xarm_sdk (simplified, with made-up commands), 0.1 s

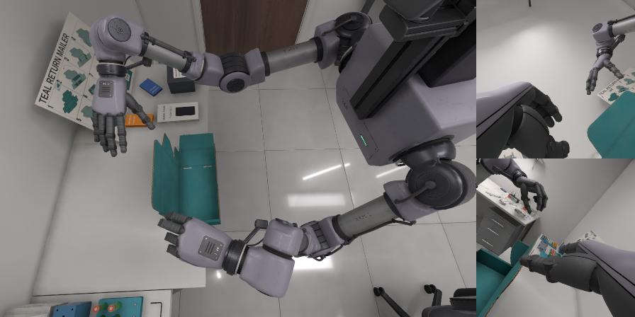R 690 -128 1103, 6 26 -96, 26 93 26, 69, tips 78 50 106, 29 131 109, 5 137 116, -18 124 114, -41 107 100. L 600 158 1128, 61 -43 -67, -54 39 -75, 30, tips 15 -24 124, 22 -69 126, 5 -70 125, -11 -40 66, -27 -38 60. Base. Camera 504 262 1667, -13 -39 -91, -97 25 3
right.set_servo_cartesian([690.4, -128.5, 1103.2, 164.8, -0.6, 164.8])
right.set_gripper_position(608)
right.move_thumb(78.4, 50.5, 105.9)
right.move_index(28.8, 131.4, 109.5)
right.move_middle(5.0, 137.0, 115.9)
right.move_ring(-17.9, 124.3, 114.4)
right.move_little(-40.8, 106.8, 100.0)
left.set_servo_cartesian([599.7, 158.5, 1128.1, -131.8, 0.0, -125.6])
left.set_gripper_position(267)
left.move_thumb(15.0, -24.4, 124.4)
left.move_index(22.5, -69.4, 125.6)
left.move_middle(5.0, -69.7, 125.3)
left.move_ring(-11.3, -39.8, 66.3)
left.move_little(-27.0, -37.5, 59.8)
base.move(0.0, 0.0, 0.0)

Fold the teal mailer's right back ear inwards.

right.set_gripper_position(248)
right.move_thumb(57.4, 102.5, 74.9)
right.move_index(29.6, 141.0, 98.7)
right.move_middle(5.0, 151.0, 104.9)
right.move_ring(-19.9, 144.3, 98.4)
right.move_little(-43.8, 121.8, 86.0)
left.set_servo_cartesian([599.6, 158.7, 1128.1, -131.8, 0.0, -125.6])
left.move_thumb(15.1, -25.2, 124.4)
left.move_index(22.5, -68.7, 125.6)
left.move_middle(5.0, -69.7, 125.4)
left.move_ring(-11.3, -39.8, 66.4)
base.move(-0.2, 0.3, 0.0)
